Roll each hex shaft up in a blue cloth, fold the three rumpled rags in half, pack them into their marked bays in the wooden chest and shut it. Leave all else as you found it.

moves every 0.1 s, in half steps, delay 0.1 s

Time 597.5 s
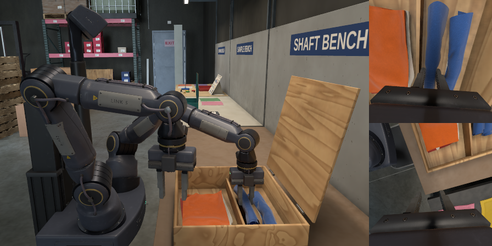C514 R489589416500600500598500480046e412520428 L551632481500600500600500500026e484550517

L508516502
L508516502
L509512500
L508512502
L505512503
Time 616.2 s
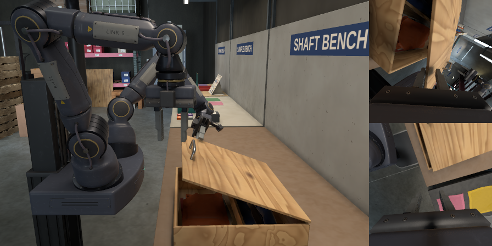C514 R490551417500600500598500480046e413482428 L512590531485540410532415457026e477502595

L486530502508502488500
L488528501505502489500
L488524501505502489500
L493516501504502493500
hold
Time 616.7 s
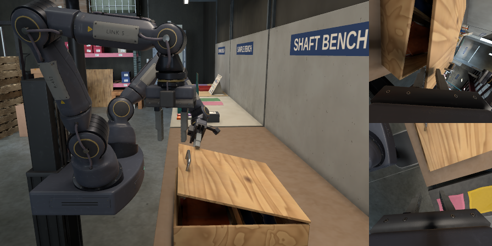C514 R490551417500600500598500480046e413482428 L509597531487546412523415452026e478503595

hold
hold
L496508498507502495508
L493522496512502490500
L494528495515502488500
L493526496514502489500
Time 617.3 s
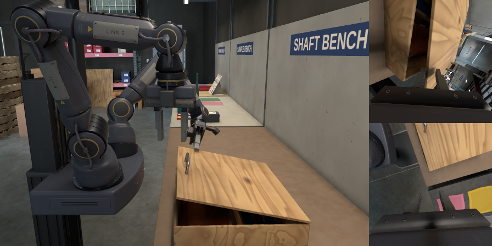C514 R489551417500600500598500480046e413482428 L508601530489552415518417447035e478503594

L495520497512502490500
L494520499509502491500
L494520499508502493500
L494518499508500493500
L496516500508500493500
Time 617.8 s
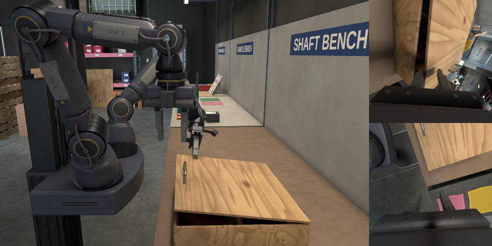C514 R490551417500600500598500480046e413482428 L507607530492560421510422439034e479502593

L496512500507502495500
L496506500505502496500
hold
hold
L496502503501500498500
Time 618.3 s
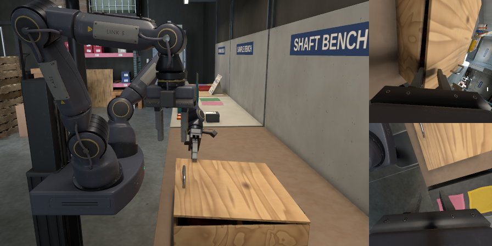C514 R490551417500600500598500480046e413482428 L507609530494564424507424436034e479502593

L495506504501500494500
L497508505499500493500
L497506505499500493500
L497506505
L497504505500498496500
